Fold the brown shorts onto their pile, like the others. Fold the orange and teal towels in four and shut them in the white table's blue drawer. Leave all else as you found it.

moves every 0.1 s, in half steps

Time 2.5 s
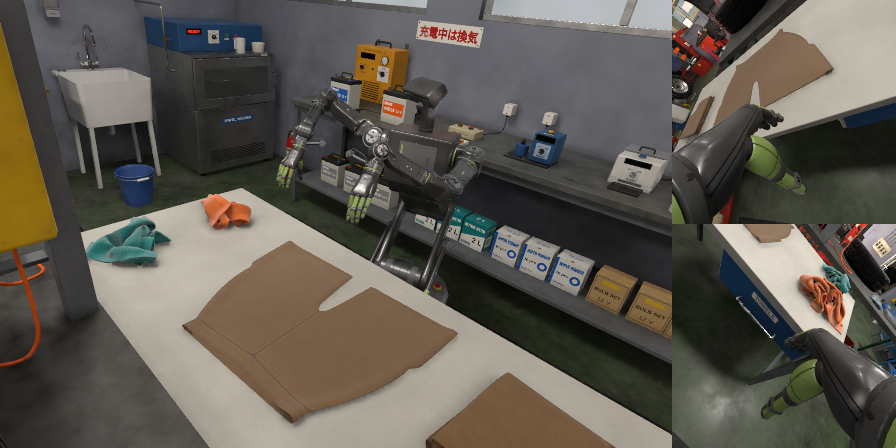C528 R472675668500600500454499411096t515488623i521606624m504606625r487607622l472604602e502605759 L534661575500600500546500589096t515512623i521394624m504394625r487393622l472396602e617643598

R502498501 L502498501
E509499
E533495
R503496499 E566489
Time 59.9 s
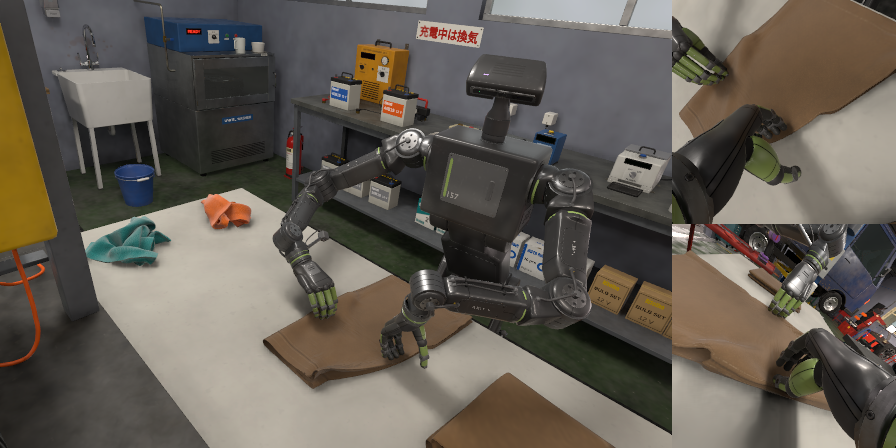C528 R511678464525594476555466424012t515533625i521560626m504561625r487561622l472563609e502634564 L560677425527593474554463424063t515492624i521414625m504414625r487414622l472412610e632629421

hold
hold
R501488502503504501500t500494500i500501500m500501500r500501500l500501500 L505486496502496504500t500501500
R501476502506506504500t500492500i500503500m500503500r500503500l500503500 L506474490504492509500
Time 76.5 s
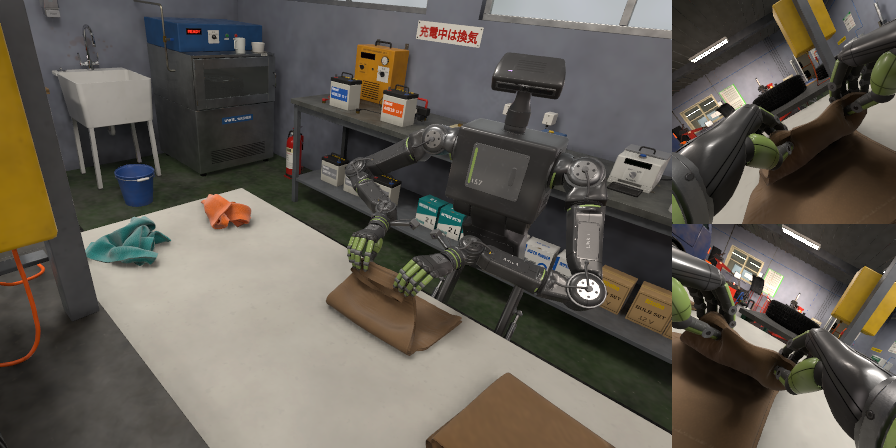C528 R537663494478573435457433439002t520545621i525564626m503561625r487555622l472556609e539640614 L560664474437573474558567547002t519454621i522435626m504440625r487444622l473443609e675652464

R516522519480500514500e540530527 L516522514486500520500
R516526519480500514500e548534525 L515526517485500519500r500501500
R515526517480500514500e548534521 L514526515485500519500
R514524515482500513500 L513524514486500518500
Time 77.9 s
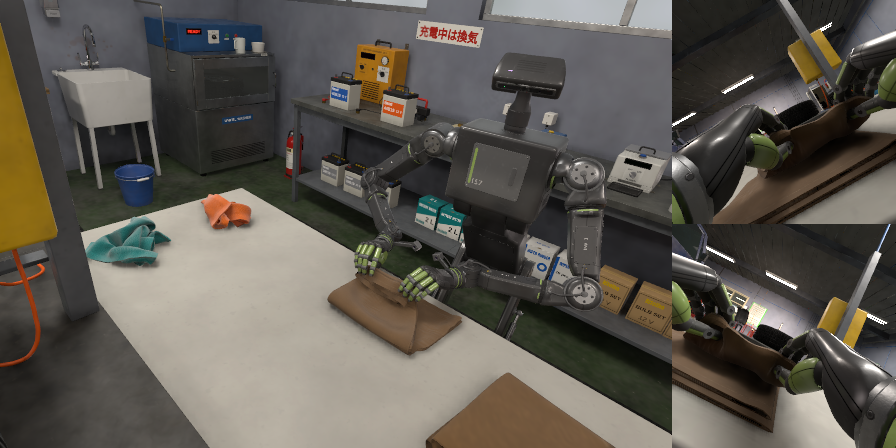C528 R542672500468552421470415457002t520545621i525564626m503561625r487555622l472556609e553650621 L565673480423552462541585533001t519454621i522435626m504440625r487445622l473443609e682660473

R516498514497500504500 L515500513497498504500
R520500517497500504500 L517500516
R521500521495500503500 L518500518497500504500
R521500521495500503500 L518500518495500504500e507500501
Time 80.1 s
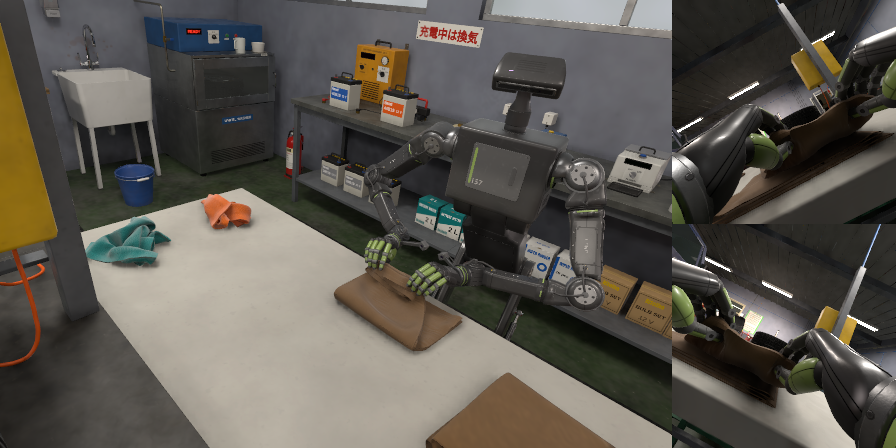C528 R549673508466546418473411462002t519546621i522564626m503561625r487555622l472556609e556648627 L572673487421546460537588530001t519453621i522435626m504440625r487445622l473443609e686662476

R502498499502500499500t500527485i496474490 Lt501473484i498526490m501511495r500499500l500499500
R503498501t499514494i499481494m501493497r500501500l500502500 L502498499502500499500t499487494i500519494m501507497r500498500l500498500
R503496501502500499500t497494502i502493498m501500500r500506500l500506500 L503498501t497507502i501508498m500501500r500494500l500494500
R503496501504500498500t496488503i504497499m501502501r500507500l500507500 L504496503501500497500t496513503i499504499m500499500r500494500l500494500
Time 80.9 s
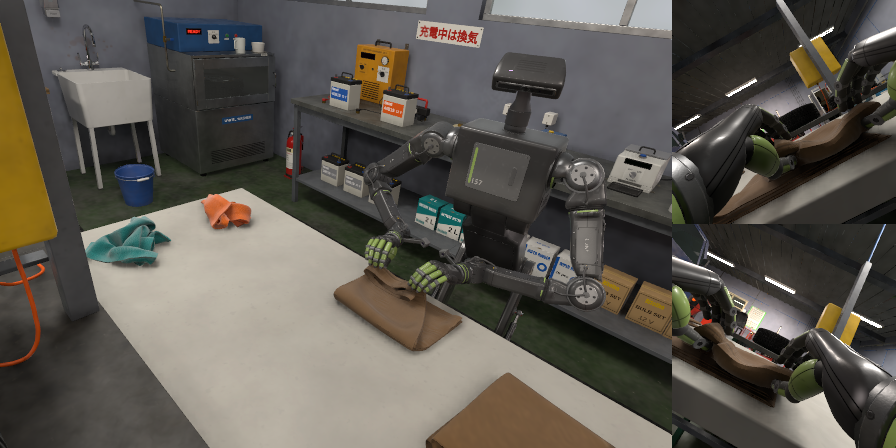C528 R550672509467550420471414458028t514523625i521565625m504566625r487566622l472568609e556647628 L572673488422550461539586532028t514477625i521434625m504433625r487434622l473432609e687662477

R504494503506500495500t501497500i500506501m500505500r500505500l500505500 L506494504505500493500t501502500i500495500m500496500r500494500l500495500
R506494504507500496500t501501500 L506494504505500493500t501499500m500497500
R507492505509500496500t501499500i500506500m500505500r500506500l500505500 L506492504505500493500t501502500i500494500m500495500r500495500l500494500
R507490505508500494500 L507492505507500492500t500502500i500496500m500496500l500496500
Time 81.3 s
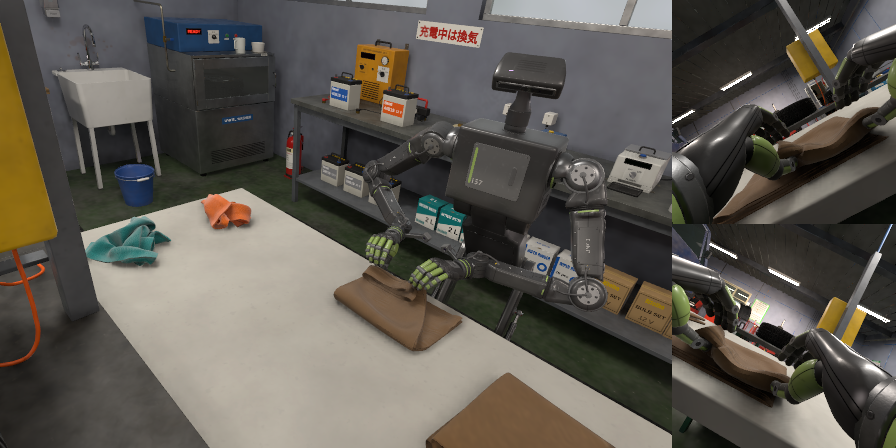C528 R551671510469556423468418453035t515522625i521572625m504572625r487572622l472574609e555645630 L573672489425556463544582536035t515478625i521428625m504429625r487428622l472426609e687662476

R507492505508500494500t500495500i500505500m500505500r500506500l500506500 L507492505507500492500t500505500i500494500m500494500r500495500l500494500
R507492505508500494500 L507492505505500493500
R506490504508500494500t500494500i500505500m500506500r501505500l500505500 L508490503507500492500t500505500i500495500m500495500r500494500l500495500
R506490504512500492500 L506490504510500488500
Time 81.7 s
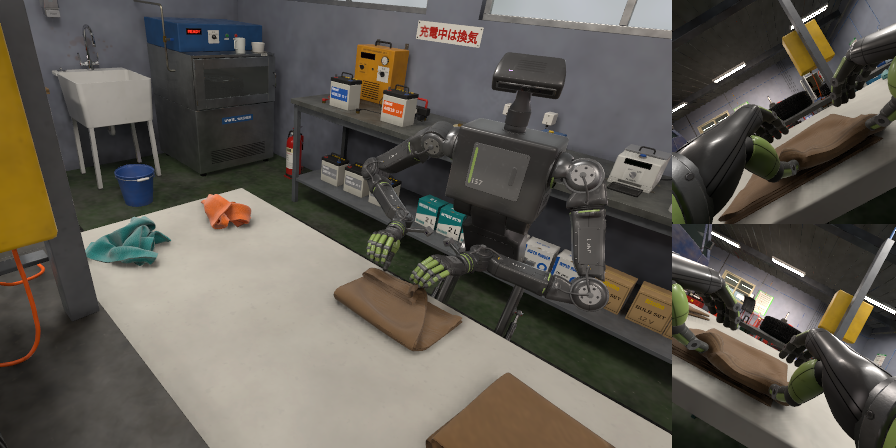C528 R553670511473563427463423448046t515516625i521577626m504578625r488578622l472580609e554643631 L575670490429563467549577540046t515484625i521423625m504422625r487422622l472420609e688662476

R506488504513500491500t500495500i500506500m500505500r500505500l500505500 L506490504510500488500t500506500i500495500m500495500r500494500l500495500
R506488504512500492500 L505488506510500488500i500496500
R506488504512500492500t500495500i500505500m500505500r500505500l500505500 L507488505510500488500t500505500i500495500m500495500r500495500l500495500
R506490504512500492500 L506490504508500489500
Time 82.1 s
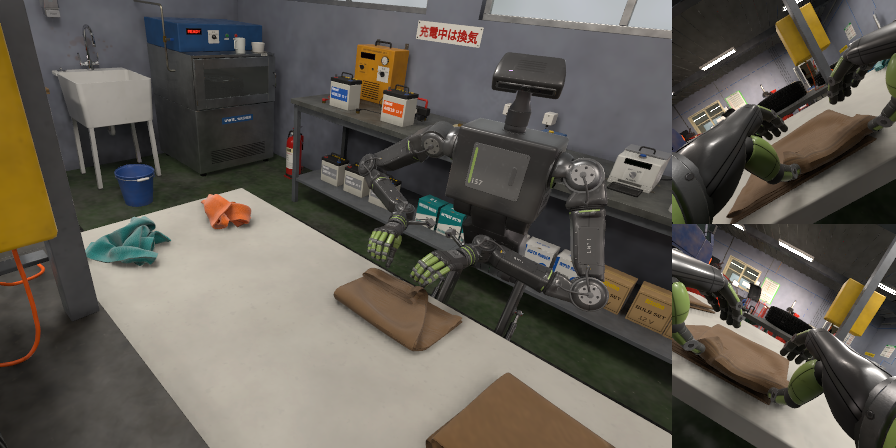C528 R554668513477571433458431441057t514511625i521583626m504583625r488584622l472586609e551640631 L576669492435571472556569545058t515489625i521417625m504417625r487416622l472414609e687661476

R506490504511500495500t501496500i500503500m500504500r500504500l501502500 L506492504507500492500t500504500i500496500m500496500r500497500l501498500
R505492502509500496500l501502500 L504492505507500492500l500498500
R503494501505500496500
Rt500499500
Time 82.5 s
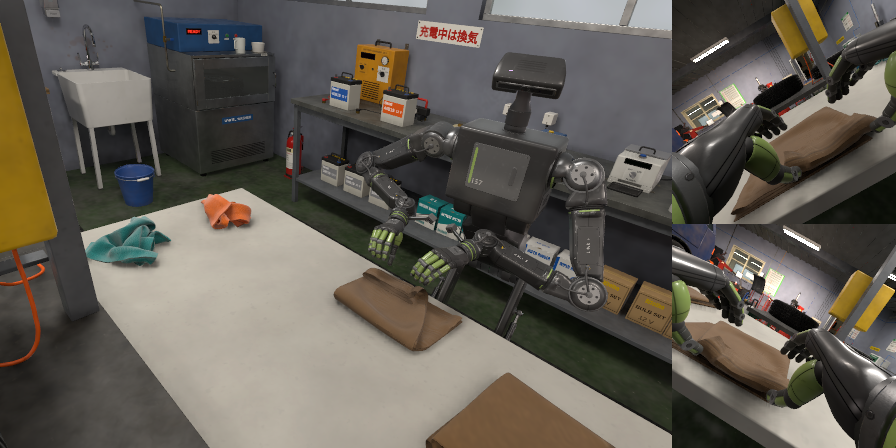C528 R555667514480575437456436437062t515508625i521585626m504586625r487586622l473589609e548637630 L577668493439575475559565548064t515492625i521414625m504414625r487414622l472411609e686661475

L502498499
Rl500501500
hold
hold
hold
R501498497
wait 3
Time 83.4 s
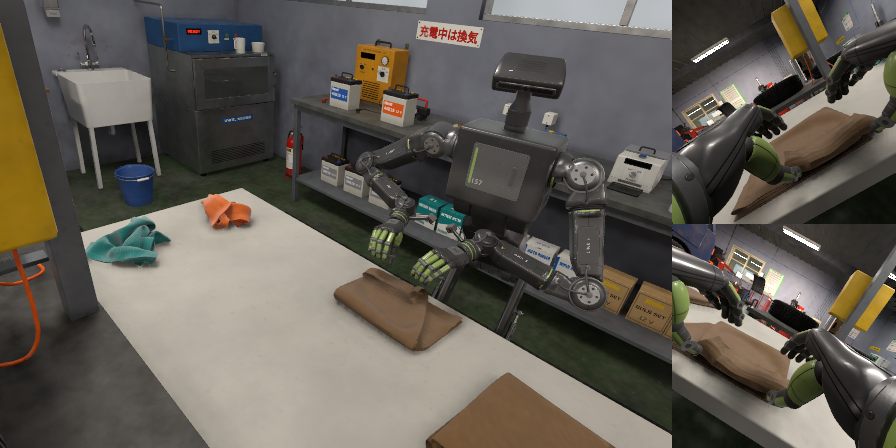C528 R554667513480575437456436437063t515508625i521585626m504586625r487587622l473589609e548638630 L577668493439575475559565548064t515492625i521414625m504414625r487414622l472411609e686661475

R493490499506498499500 L504492494505498496500t500501500i500499500m500499500r501498500l500499500
R487480500512494497500r500499500l500499500 L505482488508498489500t500503500i500497500m500497500r501496500l500497499e486490485
R479470499517492494500t500506500i500497500m500498500 L506474486510498484500e479486479
R474466497521490492500t500502500i500499500l500499500 L507474483511496481500t500505500i500496500m500495500r500496500l500497499e473488482
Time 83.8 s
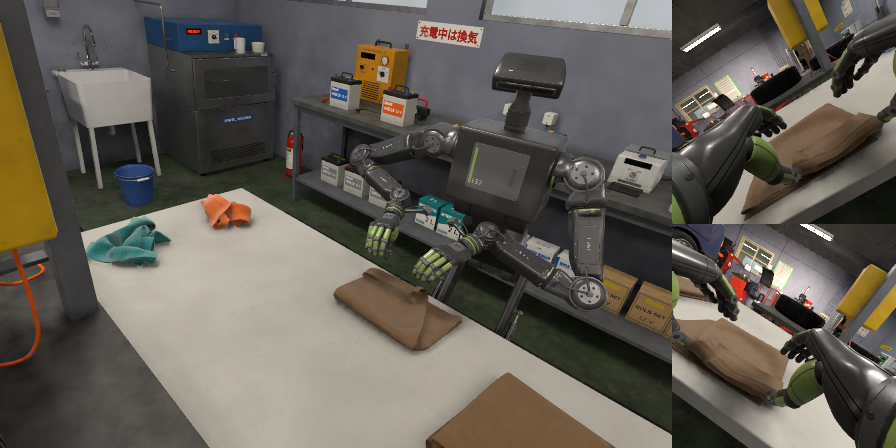C528 R551663514485582444457444429059t515510625i521584626m504585625r488586622l474585610e541631629 L578664490446582478564556553069t515495625i521411625m504411625r488410622l472409609e683659473

R471466494522488491500t500509500i499495500m500497500r500499500l499502499 L505472482513496480500i500497500l500497499e467488483
R472466494524486490500t500500499i500499500m500499500r500499500l499502499 L505470482516496479500t501505500i500495500m500495500r500496500l500495498e461486484
R475472490526488489500t500498500i500501500l499504499 L502476486515494477500e455486486
R478482486526488489500i500502500r500499500l499503498 L501484488515494477500t500503500i500497500m500497500r500497500l500497499
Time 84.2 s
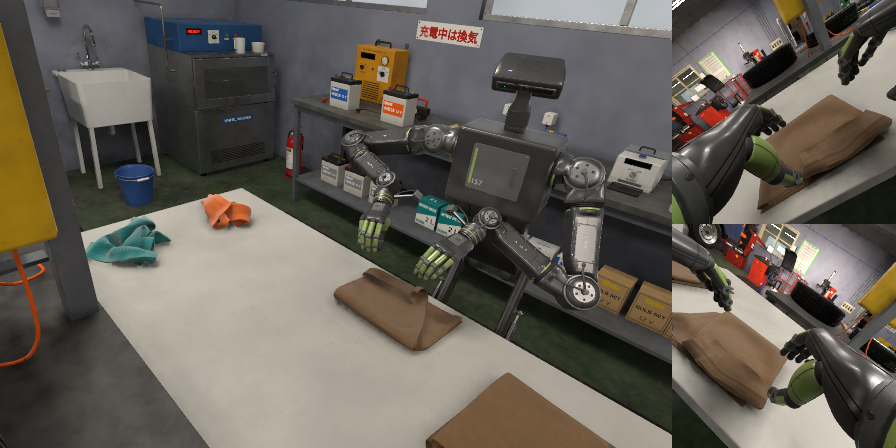C528 R545657513494590458460459418056t515512624i521583626m504583625r488585622l473583611e532616625 L579660487459590485569541560079t515500625i521406626m504406625r488406622l472405607e675657469

R482490482521482497500t500498500 L498490492513496480500
R486496480517476503500i500499500m500499500r500499500l499502499 L496496495507496483500t500502500i500498500m500498500r500497500l500498499
R487498478514474506500t500501500 L492498497505496487500
R488500475512474507500i500500499r500499500l499502498 L490498498505496487500t500502500i500497500m500497500r500497500l500498499
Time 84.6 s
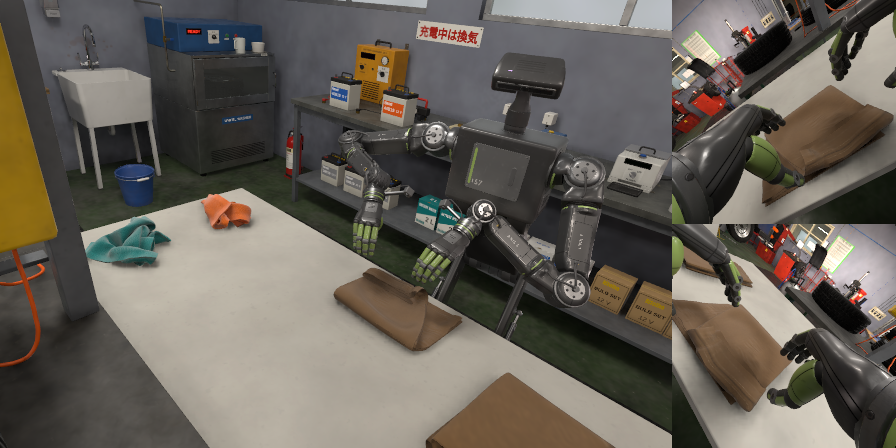C528 R541657508499596472477472407057t515511624i521583626m504583625r488584622l473583611e528615620 L578659486474596491572526565084t515503625i521404626m504404625r488403622l472402606e667655469

R488500475512472507500i500499500l500499499 L489498501506494486500
R488500475512472507500t500501500r500499500l500501498 L487498502506494486500t500502500i500498500m500498500r500498500l500498499
R489500472512474507500 L487498502505496487500
R490502471513474509500r500499500l499501500 L488500503505496487500t500502500i500498500m500498500r500498499
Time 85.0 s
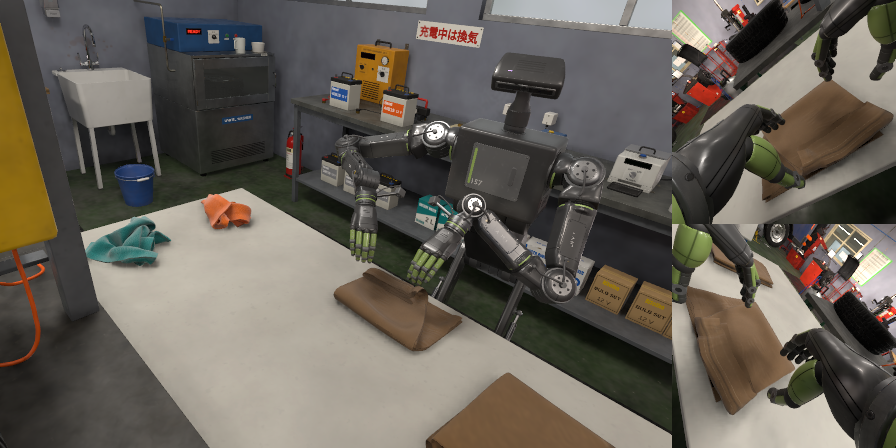C528 R538657503499598481498481402056t515511625i521582626m504583625r488583622l473584609e525617611 L575659487485599494572515568089t515505625i521401625m504401625r488401622l472400605e659653471

R490502471513474509500t500506500i500497500m500498500 L487500504505496487500
R490502471512474507500t500501500i500499500m500499500r500499500l500499500 L485500505506496486500t500502500i500498500m500497500r500497500l500498499
R490504471512472507500m500499500 L487500504506494486500r500498500
R492504470511472508500m500499500r500499500 L487500506505496488500t500502500i500498500m500498500r500498500l500498499
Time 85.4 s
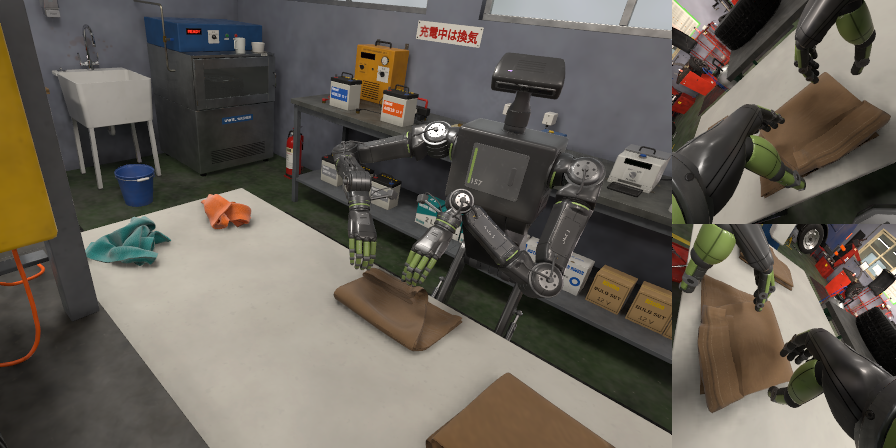C528 R535659496496599490520491402053t515513625i521581626m504581625r488582622l472583609e523619600 L572660488496600499570504571095t515508624i521398625m503398626r488398622l472398604e651651473

R495504471510474506500 L487500509505498488500e469484504
R496504469509472505500 L486500512508498489500t500502500i500499500m501498500r500498500l500499499e469478500
R498508465507470501500 L483504515509498491500e471476496
R503514461505470497500t500501500i500499500r500499500l500499500 L479506517509500491500t500502499i500498499m500498500r500498500l500498499e472474494
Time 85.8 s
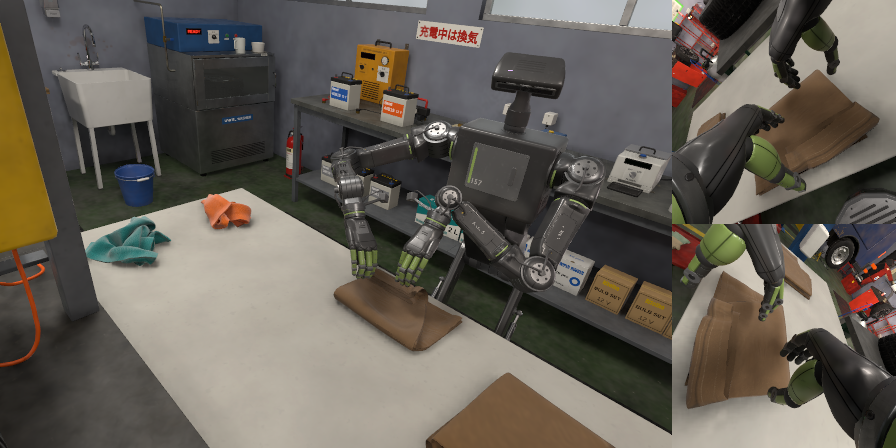C528 R533660490496600495538497408053t515513625i521581626m504581625r488582622l473583609e522621588 L569661491503600504569495572096t515509624i521397625m504397626r488396621l472400604e644647473

R507518459505472497500 L479508517507500492500m500498500e472474494
R508520458505472497500 L480510519508500494500t500503499i500497499m500497499r500498500l499496498e475476494
R509526464505470497500 L485514514510500493500m500498500l500498499e481482498
R510528471504472498500 L489516510510500493500m500499500e487486500
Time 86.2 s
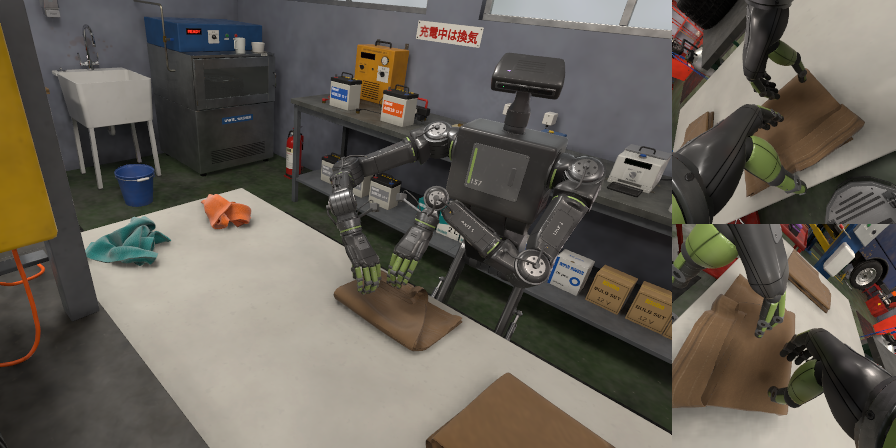C528 R535666481499600500560500420052t515513625i521580626m504581625r488581622l472582609e524624574 L564664494511599511569484571096t515512623i522394624m504393625r487393621l472396602e639642472

R512532479502482499500 L496524506506500495500e496488493
R510536488 L501530502e504490485
R508536494500498500500 L502530499e507490483
R507530496 L503526501e506496490
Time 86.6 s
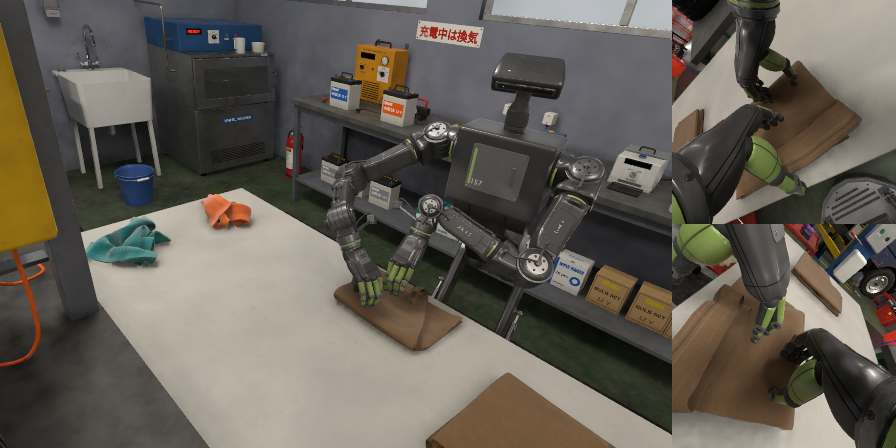C528 R536674478500600501565500424052t515513625i521580626m504581625r488581622l472582609e527627568 L563671495513598513568482571096t515513623i522394624m504393625r487393621l472396602e639640470

R504516498 L502514499
hold
R503498501
hold
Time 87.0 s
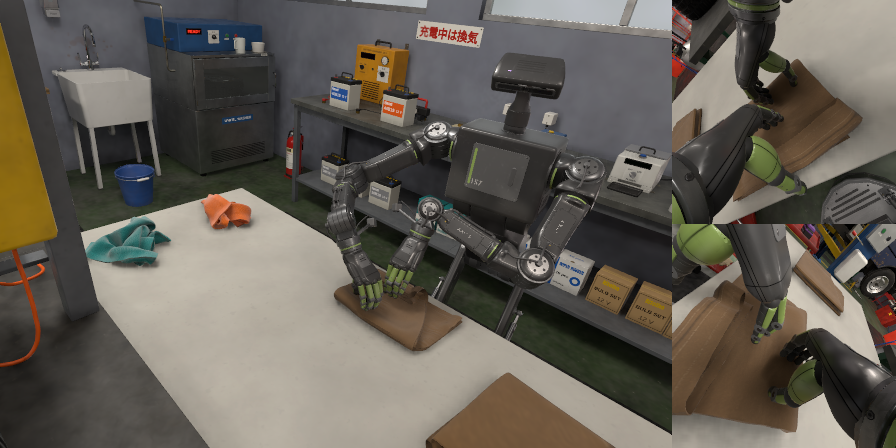C528 R536676478500600500565500424052t515513625i521580626m504581625r488581622l472582609e527628568 L563672495512598513568482571096t515513623i522394624m504393625r487393621l472396602e640640469

hold
hold
L504496500
R504496503
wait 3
L503498501
R502500499
